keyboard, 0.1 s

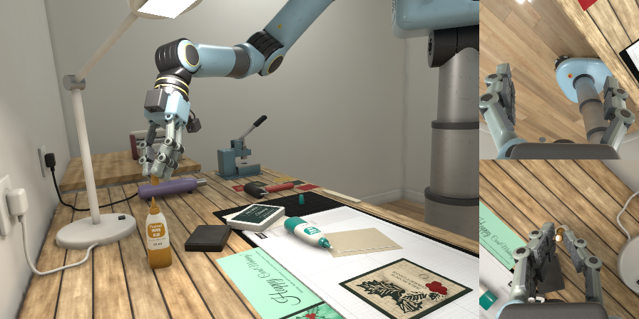R -155 120 557, -18 86 -48, -93 1 36, 12. L 593 78 287, 0 100 0, -93 0 36, 104. Camera 287, -1 19 98, 100 7 0

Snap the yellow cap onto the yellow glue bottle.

R> a1 f3 s1 x12
